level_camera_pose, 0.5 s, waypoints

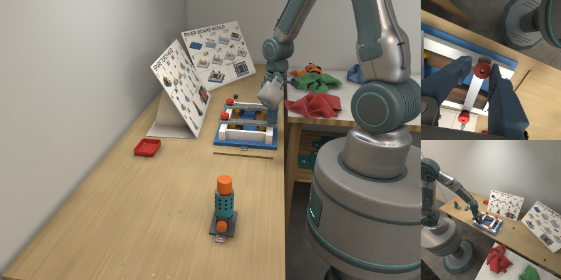R 213 517 1100, 0 100 0, -9 0 -100, 38. Base. Camera 598, 0 48 88, 100 0 0
R553629525500600500491500400038 B500500500

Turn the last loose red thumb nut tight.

R557629527500600500589500454038
